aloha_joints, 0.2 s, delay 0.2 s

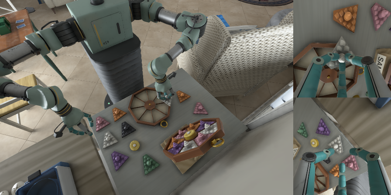R joints 113 74 -123 125 -126 70 21, 452 -352 133, 36 9 -93, -90 -24 -38, 46, tips 0 -31 146, 26 15 146, -27 16 147. L joints 93 24 -108 110 -137 98 94, 491 116 79, 22 16 -96, 79 55 27, 16, tips 0 16 146, 14 -8 146, -13 -7 145. Torso joints 359. Base. Camera 792 -199 763, -45 26 -85, 55 83 -3
[1.622, 0.426, -1.889, 1.917, -2.392, 1.712, 1.632, 0.11, 0.000, 0.016, 0.146, 0.014, -0.008, 0.146, -0.013, -0.007, 0.145, 1.969, 1.284, -2.155, 2.182, -2.190, 1.218, 0.369, 0.32, 0.000, -0.031, 0.146, 0.026, 0.015, 0.146, -0.027, 0.016, 0.147, 0.359, 0.000, 0.000, 0.000]

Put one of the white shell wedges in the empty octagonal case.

[1.574, 0.281, -1.868, 1.738, -2.383, 1.737, 1.715, 0.01, 0.000, -0.003, 0.136, -0.008, 0.006, 0.132, 0.008, 0.004, 0.131, 1.973, 1.283, -2.154, 2.185, -2.189, 1.224, 0.370, 0.33, 0.000, -0.031, 0.146, 0.027, 0.015, 0.147, -0.027, 0.016, 0.147, 0.358, 0.000, 0.000, 0.000]
